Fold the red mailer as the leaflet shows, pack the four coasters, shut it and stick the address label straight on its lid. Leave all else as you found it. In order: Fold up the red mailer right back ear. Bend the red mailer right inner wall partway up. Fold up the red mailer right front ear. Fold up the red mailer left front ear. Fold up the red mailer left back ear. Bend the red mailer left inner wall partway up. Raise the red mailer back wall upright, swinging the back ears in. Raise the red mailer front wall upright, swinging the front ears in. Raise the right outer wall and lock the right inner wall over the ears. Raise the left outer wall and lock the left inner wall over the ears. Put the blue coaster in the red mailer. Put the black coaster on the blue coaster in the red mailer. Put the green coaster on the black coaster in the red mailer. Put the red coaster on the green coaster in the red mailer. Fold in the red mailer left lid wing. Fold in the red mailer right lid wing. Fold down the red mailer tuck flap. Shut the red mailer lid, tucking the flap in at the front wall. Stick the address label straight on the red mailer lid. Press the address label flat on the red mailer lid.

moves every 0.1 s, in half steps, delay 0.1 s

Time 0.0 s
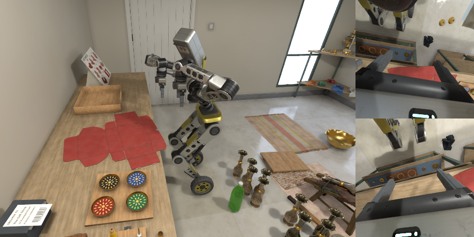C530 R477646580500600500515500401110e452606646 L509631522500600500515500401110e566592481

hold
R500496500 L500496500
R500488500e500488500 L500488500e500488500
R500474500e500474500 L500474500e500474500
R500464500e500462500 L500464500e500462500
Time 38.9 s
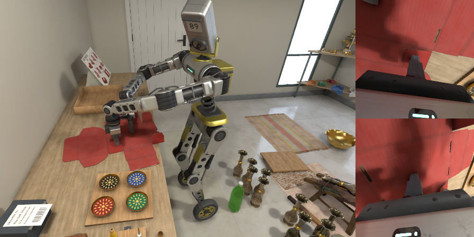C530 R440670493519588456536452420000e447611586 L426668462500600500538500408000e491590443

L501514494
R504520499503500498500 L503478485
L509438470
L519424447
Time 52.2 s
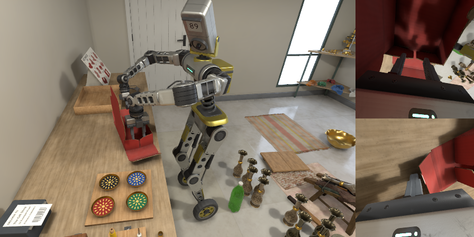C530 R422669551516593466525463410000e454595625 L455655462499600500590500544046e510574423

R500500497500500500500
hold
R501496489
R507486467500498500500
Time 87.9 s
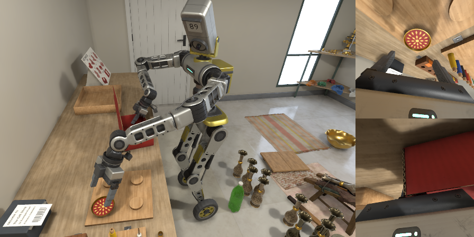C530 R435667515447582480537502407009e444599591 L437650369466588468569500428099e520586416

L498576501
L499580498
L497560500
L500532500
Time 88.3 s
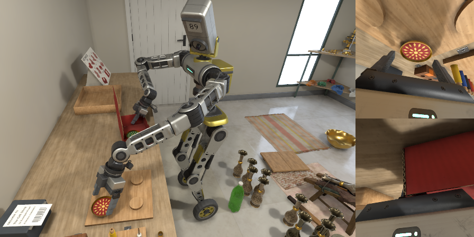C530 R435667515447582480537502407009e444599591 L437664369466588468569500428099e517592418

L500510500500500500475
hold
hold
hold
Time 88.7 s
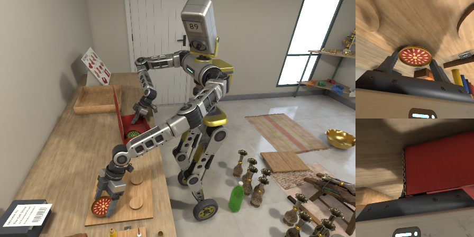C530 R435667515446582480537502407009e444599591 L437666369466588468569500428082e516595419

L500494503
L506454513
L516416526500502500500
L533426551500504500500
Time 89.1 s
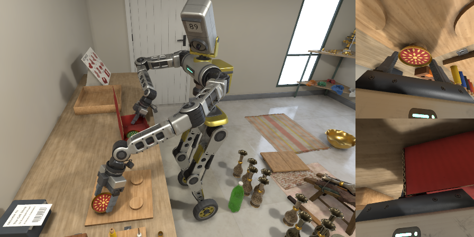C530 R435667515447582480537502407009e444599591 L438659371466588467569500427082e518592417

L546462574500506500500
L552484589502508499500e575470476
L560492601502510499500e572478481
L561494610502510499500
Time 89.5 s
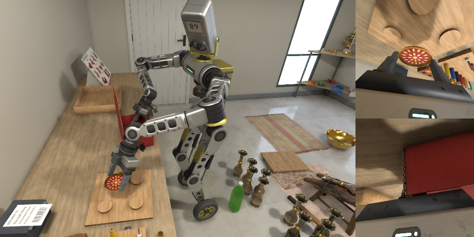C530 R435667515447582480537502407009e444599591 L448651388464588469565500424082e534582410

L557494613500510500500
L546494616500512500500
L536494619502512499500
L524492624502514499500
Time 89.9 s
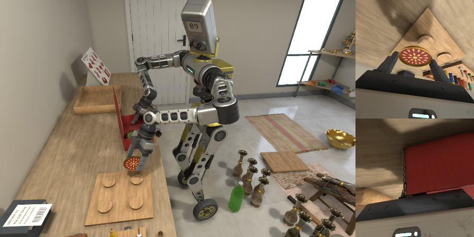C530 R435667515446582480537502407009e444598591 L460649413462588472558500419082e547581408

L514492627502514499500e468490505
L499494628502514499500e443486509
Re501502492 L485492626500514500500e419486521
L469492622500512500500e401488527
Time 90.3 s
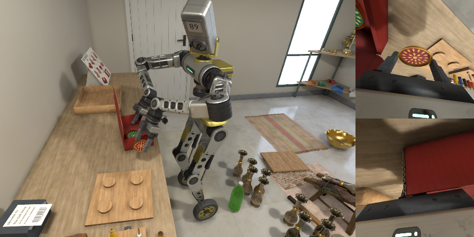C530 R435667515447582480537502407009e444599591 L462648440459588476550500413082e540579409

L455494617502512499500e391490540
L445496615502512499500e387492557
L441498613500512500500
L446516602501510502500
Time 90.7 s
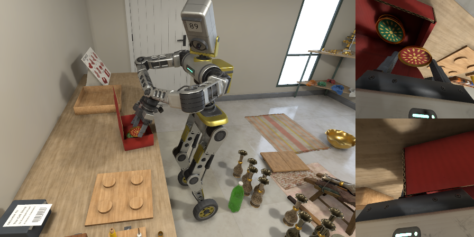C530 R435667515447582480537502407009e444598591 L452646466458588480542499409082e517577418

L456552583501508502500
L469576555
L486584524
L498564504500502500500
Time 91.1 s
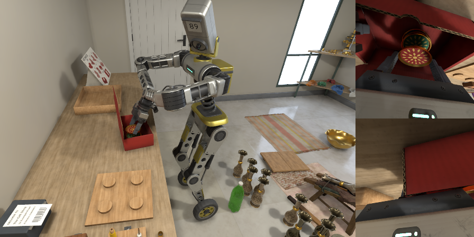C530 R435667515447582480537502407009e444598591 L444658482457588482538500407082e500583431

L502532496
hold
hold
hold
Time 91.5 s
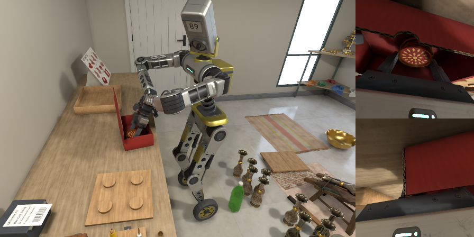C530 R435667515447582480537502407009e444598591 L444664482456588482537500407082e499588433

hold
hold
L500500497
hold
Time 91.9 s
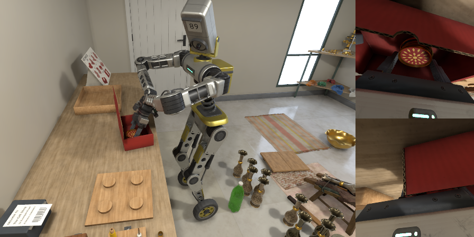C530 R435667515447582480537502407009e444598591 L444664482456588482537500407082e499588433

hold
L500500500
hold
R498508501502498506523 L500500500500500500513
R498496501501498504500
R498476501498498501511 L500492500
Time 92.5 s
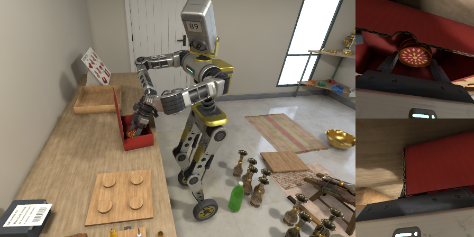C530 R435667515447582480537502407027e444598591 L444664482456588482537500407091e499588432

R497436500499498496500 L507452502
R496400501500502487500 L514412502503498500496
R494394502494512477500 L520400484510492500500
R491408502488522469500 L526412462518484496491
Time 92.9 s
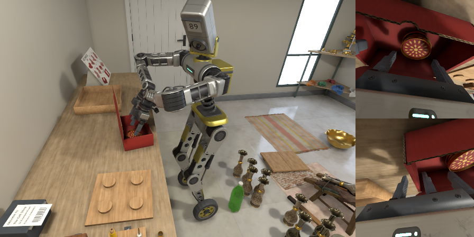C530 R434654516451585480537500407038e443590594 L445654482456588483538500407091e501582431

R490428503484530467500 L527432438526476494500
R488442504481534466500 L528450422533470494492e597486436
R487450503481534466500 L528456416536468494500e603492444
R488452502481534466500 L528458416536468494493
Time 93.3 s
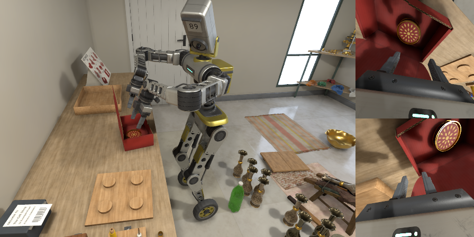C530 R432638517468592478515482403038e444583601 L451638469461592493553516417074e517576418

R488452502481534466500 L527458418536468494500
R487450500480534468500 L527456418535468495492
R486452501480534468500 L525456419535468495500
R486452501481534466500 L522460421535466493497
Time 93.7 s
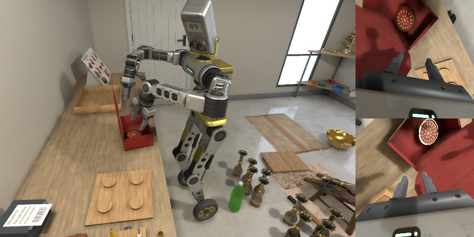C530 R430626517485594470484468407038e445582605 L457628451465593510572534439059e539577410

R486456498484534467500 L505468435533466490500
R482460496485536466500 L486476453532466485500
R477468493488536466500 L468486469528468480500
R474476490493536465500 L457492478527468479500
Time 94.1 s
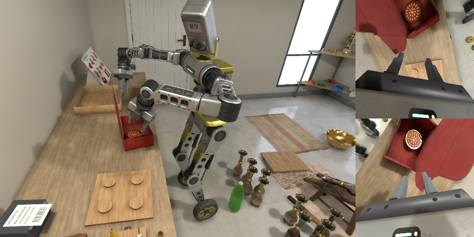C530 R427616517500591460452465420038e445582607 L459621437467591525587539469056e547578408

R472482484497536464500 L452494484525466477500e439486513
R471486482499534463500 L450494486527466476500
R471490482499534463500 L450492486527468479500
R470496478499536463500 L450494486527468479500
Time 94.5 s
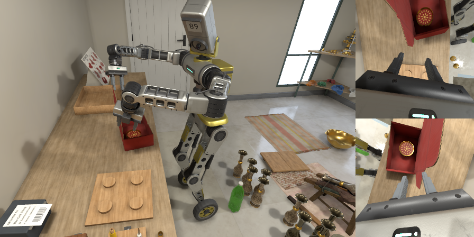C530 R420612514513588454424479438038e444581602 L449619433476590536596526499056e534576411

R477512467498534466500 L449494487525466477500
R485532458499530470500 L450500491525466477500
R499548457499518483500 L454520506522470480500
R511552463 L459544522520476484500
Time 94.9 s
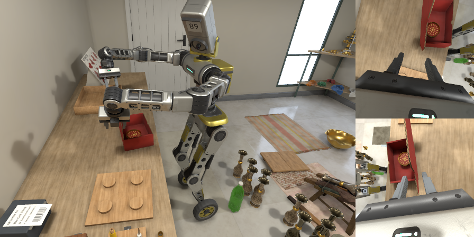C530 R415614507524583449409501460038e443584593 L438618431480585549596507527056e519577417

R511534478 L475556535511486491500
R503512495500500500462 L489556537
R501500502500500500500 L499534524
R500500500
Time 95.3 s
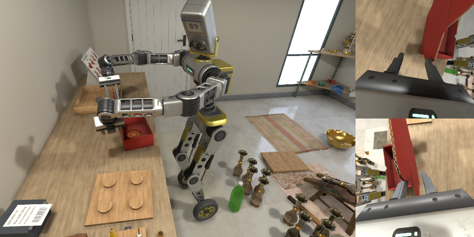C530 R417622502525582448408504462036e443588590 L432629437481582554592496538056e513582420

hold
L503500500
L515500509
L528500519
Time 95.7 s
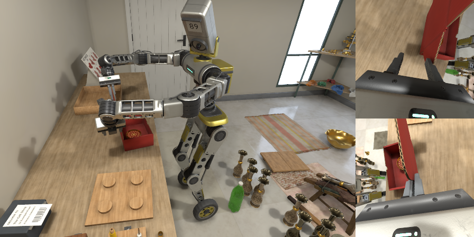C530 R417622502525582448408504462003e443588590 L432630439481582554592497538056e514583420

L534498527502500499500
L533498535
L525498544e524488489
L515498552e518490494
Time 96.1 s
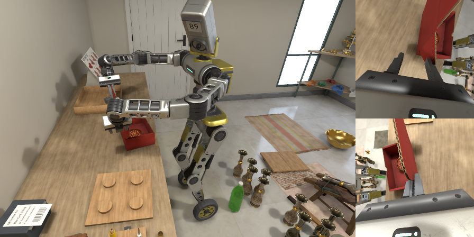C530 R417622502525582448408504461003e443588590 L439630443481582554592496538056e521582415

L505498555
L495498552
L489498547
L487498541
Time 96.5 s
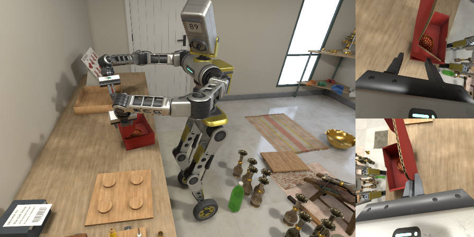C530 R417622502525582448408504461003e443588590 L441630454481582554592496538056e522581415

L489496531
L489494522501500502481
L486492511
L482492504500498500469
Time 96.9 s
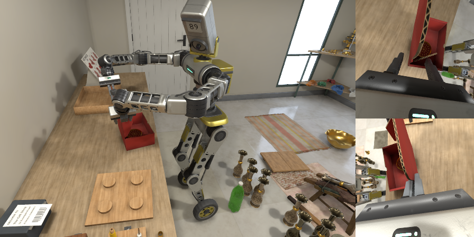C530 R417622502525582448408504461003e443588590 L439629461481582554593496538052e519580417

L483494498
L488496497500500500490
L493498495500500500478
hold
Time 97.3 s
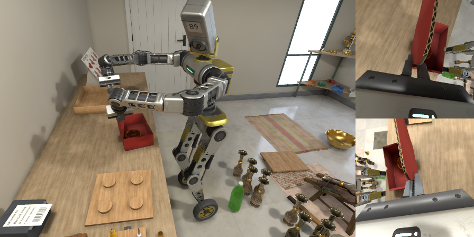C530 R417622502524582448408503462003e443588590 L435628461481582554592496538012e517580418

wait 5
L500496500
hold
hold
hold
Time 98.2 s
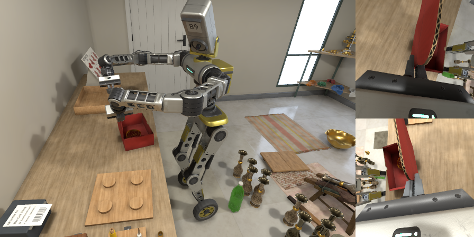C530 R417622502525582448408503461003e443588590 L435628461482582554593496538005e516580418

R500502500500502500527
hold
hold
hold
R493480513
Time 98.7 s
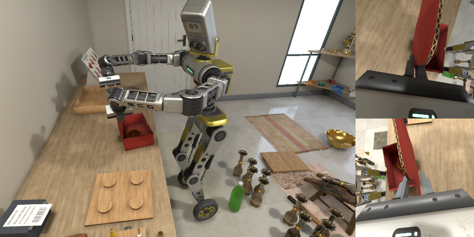C530 R417622502525582448408504462030e443588590 L435628461482582554593496538005e516580418

R480450533e500468513 Le502500499
R455448540501500502526
R429476533
R416508526
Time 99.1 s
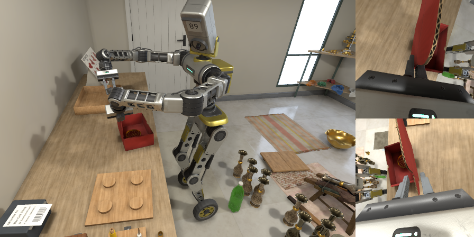C530 R412614508524582448407503462031e443583592 L435627461481582554593496538005e516580418

R436542523
R467568523
R495574517500500500500
R512562508
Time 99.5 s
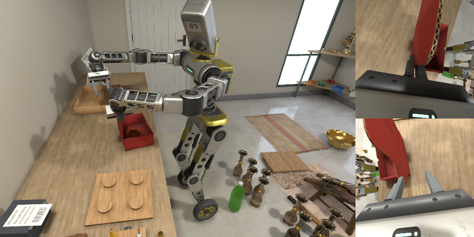C530 R399622513524582448408503462056e443585585 L435628461482582554593496538005e516580418

R528536506
R539510507
R545498505
R550498499
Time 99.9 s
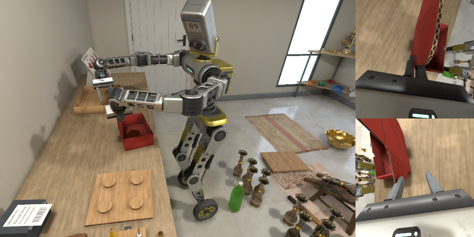C530 R404630515524582448407503462055e443590593 L435628461482582554593496537005e516580418

R550498486
R548498477
R542498469
R535500464499500498495
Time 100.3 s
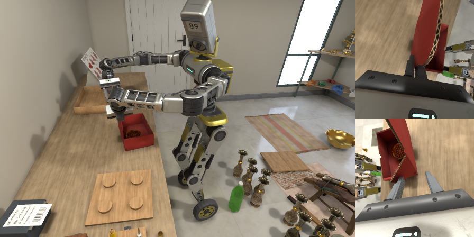C530 R414630513524582448407503462056e444591599 L435628461482582554593496537005e516580418

R528500465
R526500472498500504500 L500498503499498506500
R529506492492500522500 L517500509493498523500
R536510510484500541500 L536502517484498541500
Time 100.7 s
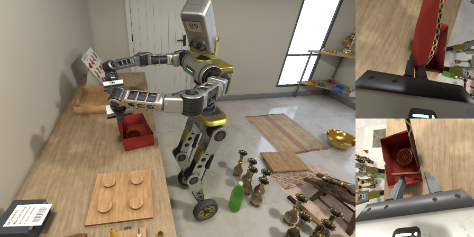C530 R420630506524582448408502462051e444592597 L435628461480582553593498538005e517580418

R542514518479500550500 L546508520479500550500
R541518516477500551500 L545514518479500550500e589498470
R536524513479500547500 L541518516482500548500
R531526511481500543497e524514550 L537520514484502544500
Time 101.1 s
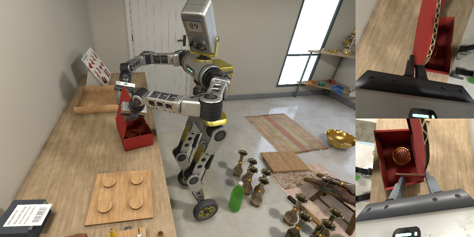C530 R428633509495577437413465465051e448594614 L444629464452577541586535536005e535580410

R529526510484498541500e524524540 L532522515484502541500
R525526509484498538500e529550533 L528524513484500538500e546538494
R521526507483500536500e534568527 L524524511486500537500e542550498
R510504523490500526508e533538535 L517518509491500527500e530542499
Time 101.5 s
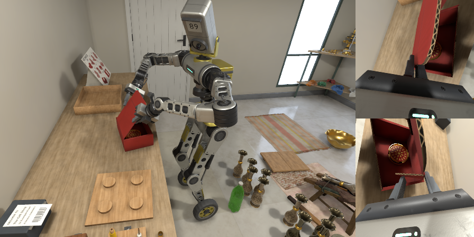C530 R434639511473563427429436471048e454600624 L451634467429563532571565529005e547585408

R495464552499500506500 L507508505497500512500
R481430553506500488506
R481412525510500474500
R489406493515500468503
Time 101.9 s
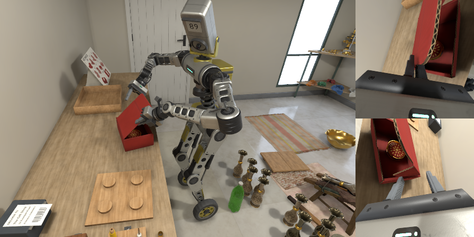C530 R435632520469559425434430473059e460599633 L454636468422555529562574525005e551590408

R508410465516500469500
R525428442517502474500
R542462421516506485500e446460397
R554488407515506493504
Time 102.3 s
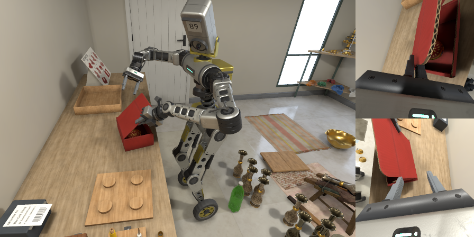C530 R436614514483572433420450467062e451588621 L454636469422556529562574525005e551590408

R558496403512506496500
R562500405510504497500
R572510410507502499500
R565514428503502500500
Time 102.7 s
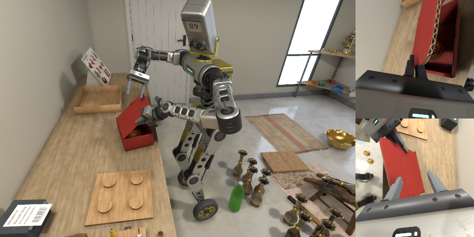C530 R448612493484579441417457465066e443582595 L453636469422556529562574525005e551590408

R536508461
hold
hold
hold
